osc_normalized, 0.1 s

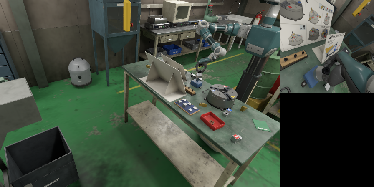R 470 -157 971, 0 1 -100, 50 -86 -1, 21, tips 15 28 124, 24 63 125, 6 64 125, -10 40 60, -21 40 55. Base. Camera 1585 724 1618, -42 -70 -58, -88 47 6

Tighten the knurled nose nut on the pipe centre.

[0.000, -0.001, -0.002, -0.010, 0.000, -0.353, 0.87, 0.000, 0.000, 0.000, 0.000, 0.000, 0.000, 0.000, 0.000, 0.000, 0.000, 0.000, 0.000, 0.000, 0.000, 0.000, 0.000, 0.000, 0.000]
